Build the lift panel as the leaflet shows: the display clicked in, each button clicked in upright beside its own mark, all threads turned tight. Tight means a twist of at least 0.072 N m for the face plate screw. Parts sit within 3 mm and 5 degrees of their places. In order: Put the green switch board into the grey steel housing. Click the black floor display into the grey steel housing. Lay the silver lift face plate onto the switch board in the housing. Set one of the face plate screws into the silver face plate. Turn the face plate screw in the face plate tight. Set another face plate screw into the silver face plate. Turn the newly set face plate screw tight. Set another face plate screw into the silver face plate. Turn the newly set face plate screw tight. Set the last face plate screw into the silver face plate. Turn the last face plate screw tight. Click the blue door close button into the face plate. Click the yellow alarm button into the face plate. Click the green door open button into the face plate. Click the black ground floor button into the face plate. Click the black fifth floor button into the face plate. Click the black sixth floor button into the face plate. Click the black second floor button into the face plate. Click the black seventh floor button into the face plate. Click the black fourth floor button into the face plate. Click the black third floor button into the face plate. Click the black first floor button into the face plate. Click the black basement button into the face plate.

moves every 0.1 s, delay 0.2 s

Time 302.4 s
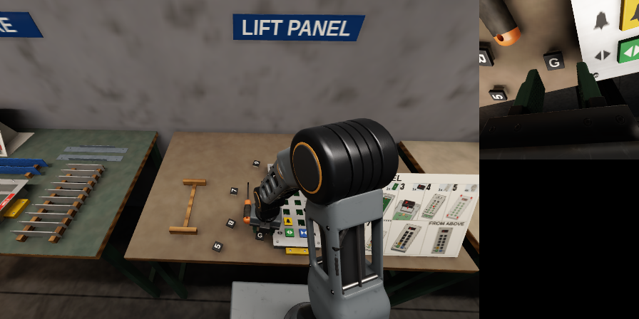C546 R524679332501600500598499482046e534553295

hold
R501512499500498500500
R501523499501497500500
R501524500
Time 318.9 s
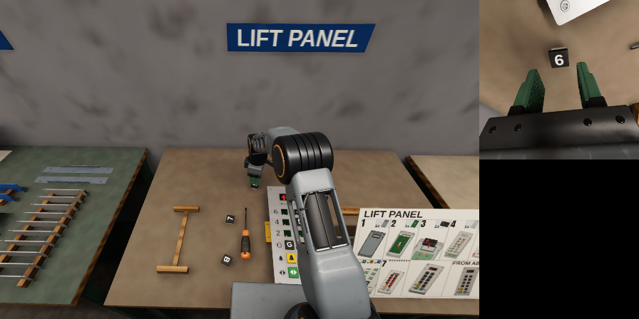C546 R522679389500600500470500405046e534579321

hold
hold
R501500501
hold
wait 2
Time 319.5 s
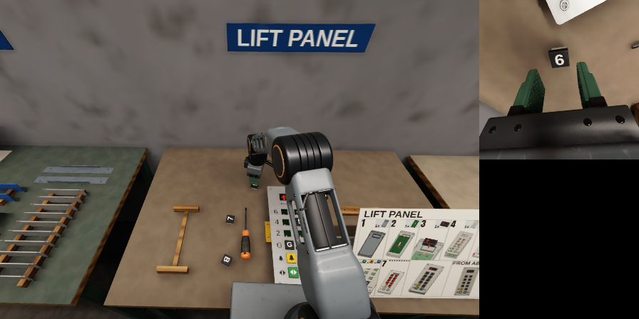C546 R522679389500600500470500405046e534579322

R500512499500502500500
R500523499500503500500
R500524500500502500500
R500519500
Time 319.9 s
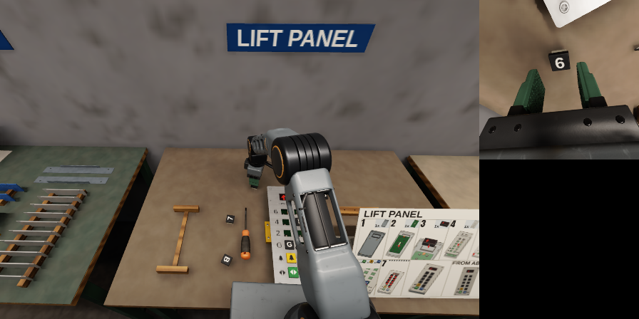C546 R522684389500600500468500405046e534581323

R500513499
R500507500
R500503500
hold
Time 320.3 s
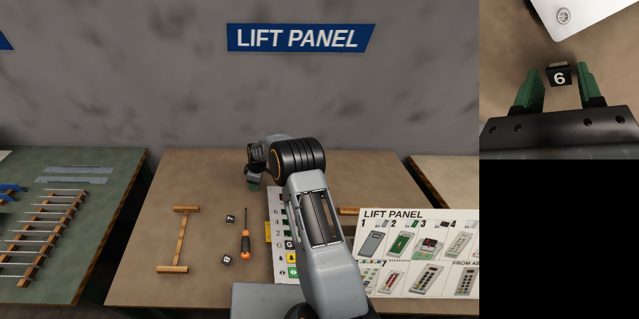C546 R522690389500600500467500406046e534585325

hold
R500500500500501500460
R500500500500501500460
R500500500500500500460
hold
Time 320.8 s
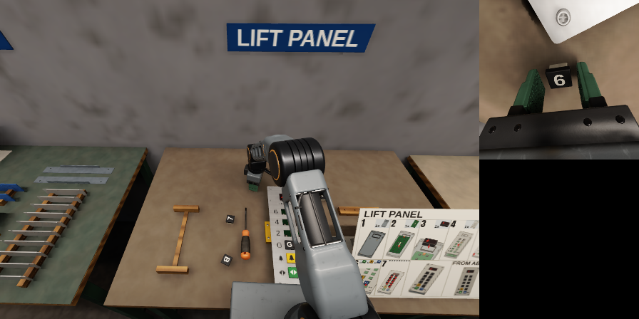C546 R522691389500600500466500406046e534585325

hold
R500500500500500500464
hold
hold
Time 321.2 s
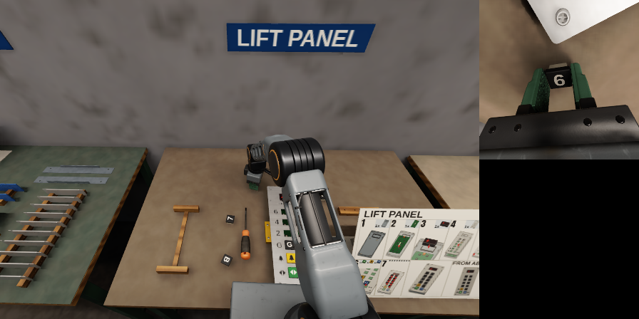C546 R522691389500600500467500406029e534585325

R500498500
R501488500
R501478499500498500500
R505471493500491500500
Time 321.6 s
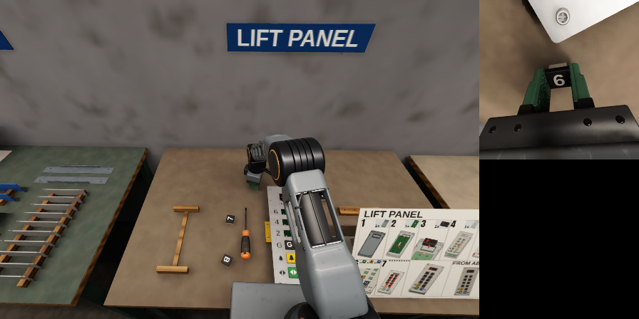C546 R522688389500600500467500406029e534584324

R509469487500482500500
R516478478500468500500
R521491470499456500500
R524498466499450500500
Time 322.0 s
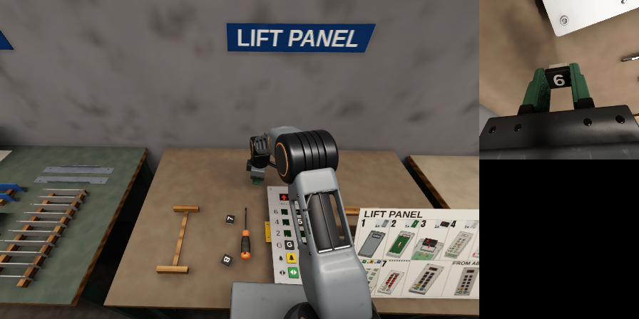C546 R526677383500600501495501400029e537573318

R525500466500449499500
R525500466500450499500
R524500466499450499500
R524500466499449499500
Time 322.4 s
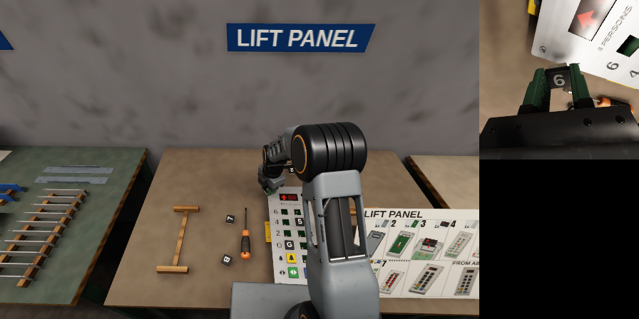C546 R537676368500600501565500424029e542564311

R523500467499451500500
R519500474500461500500
R513500482500473500500
R507501491499485499500
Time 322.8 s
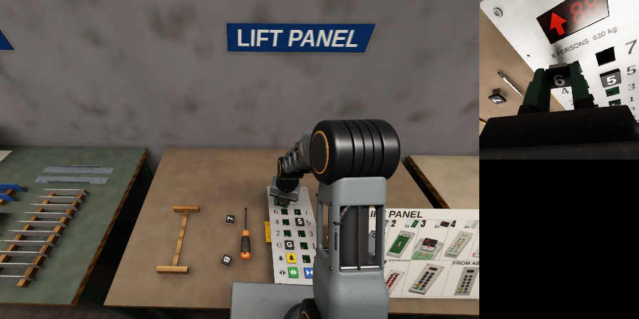C546 R546676355500600500598500483029e546558304

hold
R500500500
hold
R500500500
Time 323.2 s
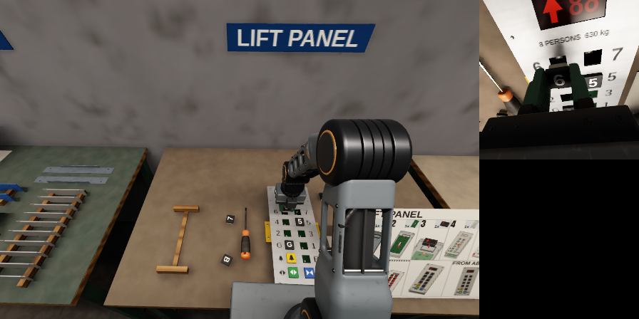C546 R548676352500600499600499496029e547557303

R500506500
R500511500
R500512500
R500510500
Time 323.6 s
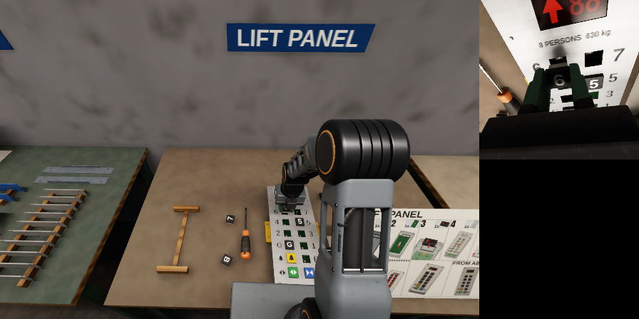C546 R548679352501600500600499496029e547558305

R500508500
R500508500
R500506500
R500505500
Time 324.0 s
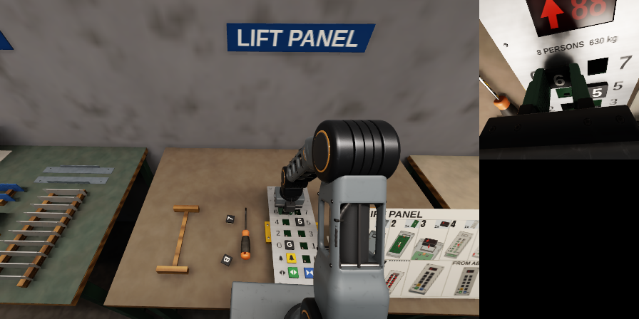C546 R548683352501600499600499496029e547560307

R500505500
R500506500
hold
hold
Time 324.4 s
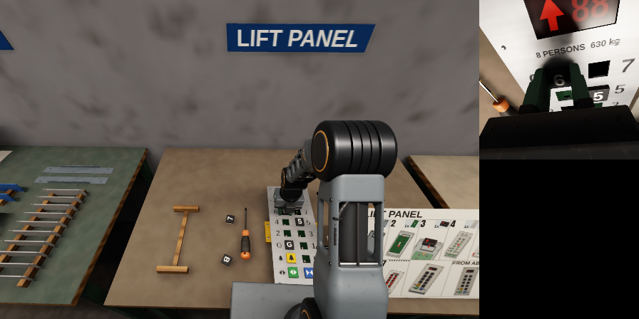C546 R548684352500600500600500496029e547561308

R500502500500500500510
R500500500500500500507
R500499500
hold
hold
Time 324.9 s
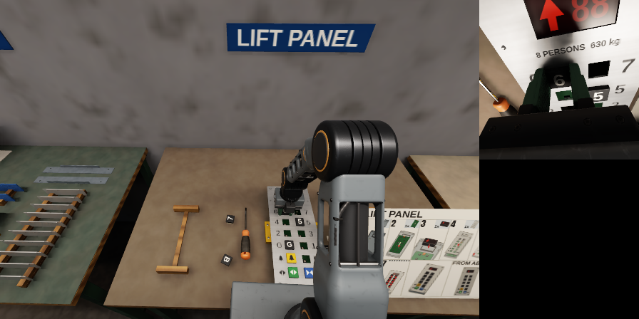C546 R548683352500600500600500496030e547561308

hold
hold
hold
R500491500
R500483501500501500500
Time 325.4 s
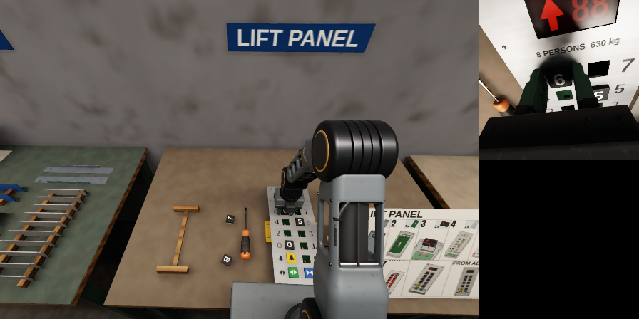C546 R548683352500600500600500496036e547561308

R503483509500507500500
R506488520500516500510
R511495536500528500500
R514500548500537500500
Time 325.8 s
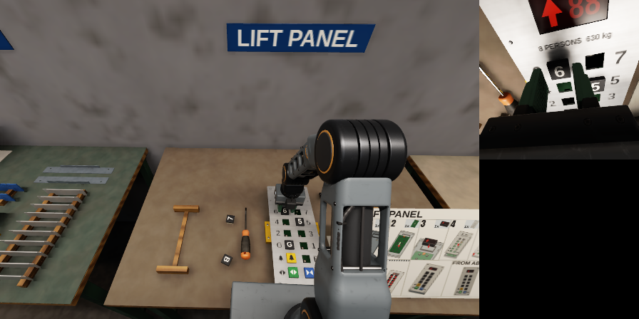C546 R549677355500600500599500488036e548559305

R516503554500542500500
R517503556500545500500
R517503556500545500500
R517503556501545500500
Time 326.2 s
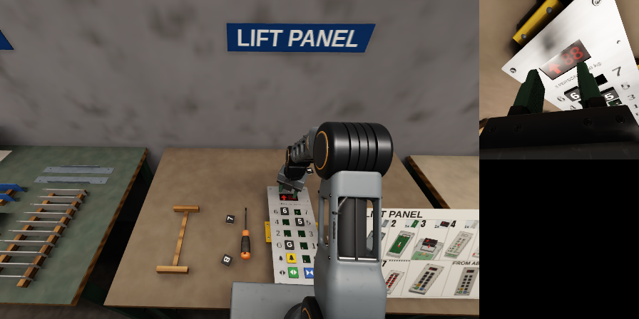C546 R555677376500600499577500436046e551570316

R517503555501543500500
R516502551501540500500
R512502538501531500500
R507501525501520500500
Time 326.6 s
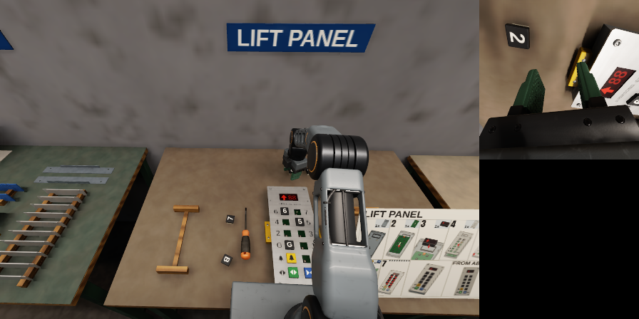C546 R563678400500600499521499402046e555589328

R503501512501509500500
hold
R500500500500500500500
hold
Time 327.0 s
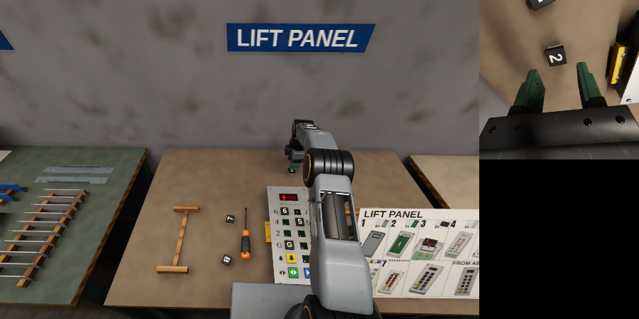C546 R566679409500600500495500400046e556597331

hold
R501512502500497500500
R503523503500496499500
R503526502500497499500
